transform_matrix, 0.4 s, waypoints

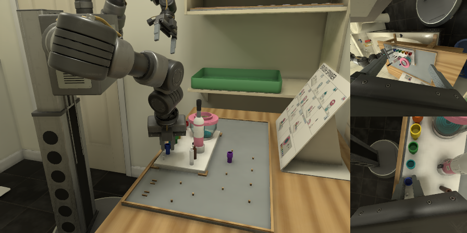R 366 -297 53, -3 42 -91, 100 7 0, 19. L 340 136 331, -6 -59 -80, 51 67 -53, 110. Base. Camera 420 -1072 440, -3 94 -35, 100 3 -2
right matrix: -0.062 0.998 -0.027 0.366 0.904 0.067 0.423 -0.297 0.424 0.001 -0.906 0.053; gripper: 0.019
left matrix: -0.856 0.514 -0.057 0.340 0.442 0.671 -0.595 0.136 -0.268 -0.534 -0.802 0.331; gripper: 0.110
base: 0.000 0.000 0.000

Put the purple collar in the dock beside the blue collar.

right matrix: -0.061 0.998 -0.028 0.366 0.904 0.067 0.423 -0.297 0.424 0.001 -0.906 0.053; gripper: 0.034
left matrix: -0.856 0.514 -0.056 0.340 0.442 0.671 -0.595 0.136 -0.268 -0.534 -0.802 0.331
